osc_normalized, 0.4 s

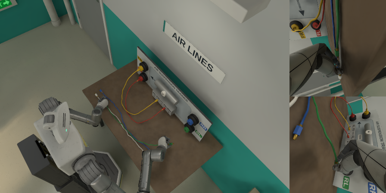R 612 -304 877, 61 -29 -74, 39 92 -4, 1, tips 16 38 135, 18 62 137, 7 49 67, -11 47 60. L 422 354 792, 3 85 -53, -100 4 0, 0, tips 16 -37 136, 17 -60 137, 7 -47 80, -11 -43 72. Base. Camera 131 -603 2493, 31 39 -87, 80 -61 1

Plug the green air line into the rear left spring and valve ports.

[0.004, 0.001, -0.002, 0.000, 0.000, 0.000, 1.00, 0.000, 0.000, 0.000, -0.005, 0.020, 0.010, 0.000, 0.000, 0.000, 0.000, 0.000, 0.000, -0.139, 0.001, 0.037, 0.002, 0.008, -0.182, 1.00, 0.003, -0.047, -0.013, 0.006, 0.035, -0.015, 0.000, 0.000, 0.000, 0.000, -0.002, -0.007, 0.000, 0.000, 0.000]
